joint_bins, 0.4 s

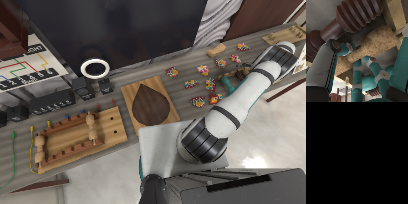R joints 55 69 53 -3 52 25, 469 -604 37, 2 -9 -100, 20 -97 9, 21, tips 0 -18 146, 117 -38 125, 10 15 152, -10 15 152, -112 -36 129. Torso joints 679. Base. Camera 3 173 844, 43 -7 -90, -16 -99 0

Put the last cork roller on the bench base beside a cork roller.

128 112 138 128 134 128 9 128 128 128 128 128 128 128 128 128 128 128 128 128 128 128 128 128 128 128
